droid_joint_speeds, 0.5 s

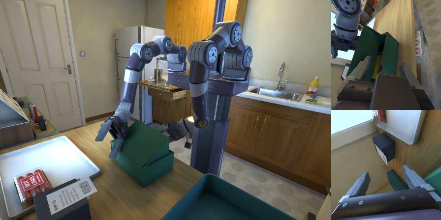R joints -7 74 20 69 -34 -54 -66, 647 -13 125, 75 55 -36, -43 -1 -90, 92. L joints -5 57 49 90 -41 -72 -71, 419 17 84, 55 -67 -50, -67 1 -75, 84. Torso joints 893. Base. Camera 881 495 469, -69 -64 -34, -69 72 4

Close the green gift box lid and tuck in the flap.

[-0.03, 0.09, 0.18, -0.07, 0.21, -0.62, -0.48, 0.00, 0.00, -0.10, 0.19, 0.19, 0.05, -0.20, -0.18, 0.09, 0.000, 0.000, 0.000, 0.000]
